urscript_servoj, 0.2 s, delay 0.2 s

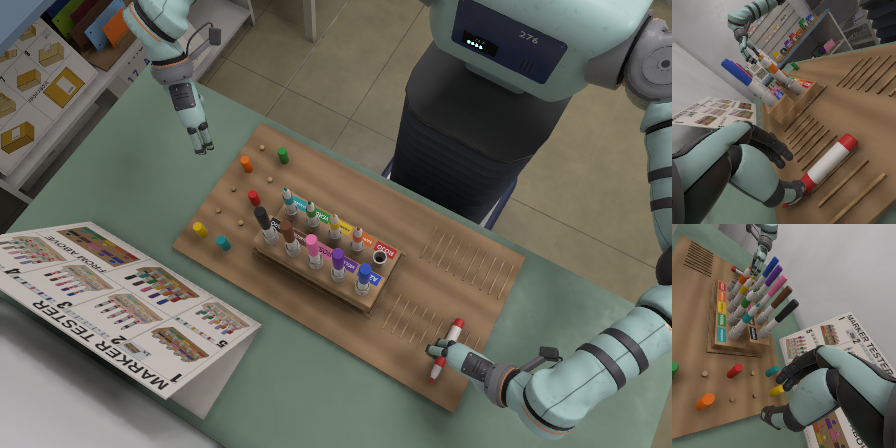R joints 45 89 -22 99 129 -77 -3, 514 -364 180, 0 0 -100, 69 72 0, 30, tips 13 18 105, 18 61 106, 4 61 105. L joints 69 54 -53 67 144 -81 -49, 594 193 57, 1 -18 -98, -5 98 -18, 26, tips 13 -20 104, 18 -59 106, 3 -59 105. Torso joints 187. Base. Camera 747 77 922, -28 -20 -94, -54 84 -2
servoj([0.7865, 1.5478, -0.3817, 1.7303, 2.2580, -1.3456, -0.0605]) # right
rq_move(159) # right
set_thumb([0.013, 0.018, 0.105]) # right
set_index([0.018, 0.061, 0.106]) # right
set_middle([0.004, 0.061, 0.105]) # right
servoj([1.2127, 0.9377, -0.9241, 1.1616, 2.5068, -1.4189, -0.8611]) # left
rq_move(172) # left
set_thumb([0.013, -0.020, 0.104]) # left
set_index([0.018, -0.059, 0.106]) # left
set_middle([0.003, -0.059, 0.105]) # left
set_torso([0.187])
set_base([0.000, 0.000, 0.0000])

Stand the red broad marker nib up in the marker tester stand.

set_thumb([0.013, 0.019, 0.104]) # right
set_index([0.017, 0.060, 0.106]) # right
servoj([1.2044, 0.9312, -0.9230, 1.1573, 2.4987, -1.4118, -0.8698]) # left
rq_move(170) # left
set_base([0.000, 0.000, 0.0002])
